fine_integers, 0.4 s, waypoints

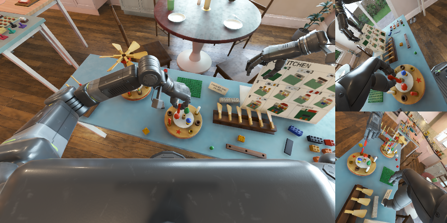R 432 -380 331, 0 0 -100, 42 91 0, 51, tips 15 14 124, 24 79 125, 6 80 125, -10 40 66, -21 39 60. L 325 -52 245, 0 0 -100, -6 100 0, 5, tips 15 -37 124, 24 -56 125, 6 -58 125, -10 -43 56, -22 -42 51. Base. Head 0 62. Camera 57 -2 705, 47 0 -89, 0 -100 0
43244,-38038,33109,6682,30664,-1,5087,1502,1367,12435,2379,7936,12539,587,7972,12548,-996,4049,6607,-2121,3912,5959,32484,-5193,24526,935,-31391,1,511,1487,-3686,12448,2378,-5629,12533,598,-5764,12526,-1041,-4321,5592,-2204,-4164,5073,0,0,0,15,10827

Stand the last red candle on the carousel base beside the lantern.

43262,-38050,33096,6680,30663,15,5114,1531,1391,12439,2374,7894,12536,585,7977,12544,-1003,4096,6549,-2090,3916,5968,28038,-12339,15927,-3279,-31273,144,0,1614,-5095,11993,2204,-4847,12252,536,-5086,12180,-1077,-4271,5560,-2160,-4164,5065,-4,3,0,16,10823
